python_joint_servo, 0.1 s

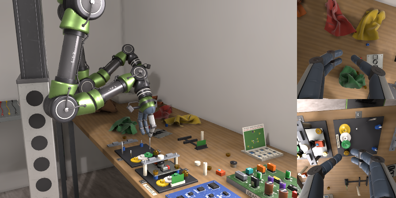R joints -17 -24 132 -41 -107 -96, 311 -219 923, 3 3 -100, -18 98 2, 21, tips 0 -20 146, 12 19 147, -12 18 147. L joints 22 -2 126 45 -106 99, 467 289 1005, 27 5 -96, 29 -96 3, 20, tips 0 20 146, 12 -18 147, -12 -18 147. Torso joints 690. Base. Camera -59 -1327 1330, 31 92 -22, 95 -32 -2
right.servo_j([-0.299, -0.411, 2.309, -0.715, -1.875, -1.668])
right.gripper.move(0.021)
right.move_thumb(0.000, -0.020, 0.146)
right.move_index(0.012, 0.019, 0.147)
right.move_middle(-0.012, 0.018, 0.147)
left.servo_j([0.388, -0.034, 2.202, 0.792, -1.856, 1.733])
left.gripper.move(0.020)
left.move_thumb(0.000, 0.020, 0.146)
left.move_index(0.012, -0.018, 0.147)
left.move_middle(-0.012, -0.018, 0.147)
torso.move(0.690)
base.move(0.000, 0.000, 0.000)

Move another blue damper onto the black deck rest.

right.servo_j([-0.298, -0.410, 2.308, -0.715, -1.874, -1.669])
right.gripper.move(0.022)
right.move_thumb(0.000, -0.021, 0.146)
right.move_index(0.012, 0.018, 0.147)
right.move_middle(-0.012, 0.018, 0.146)
left.servo_j([0.386, -0.034, 2.201, 0.791, -1.855, 1.733])
left.move_thumb(0.000, 0.019, 0.146)
base.move(0.001, -0.002, 0.003)
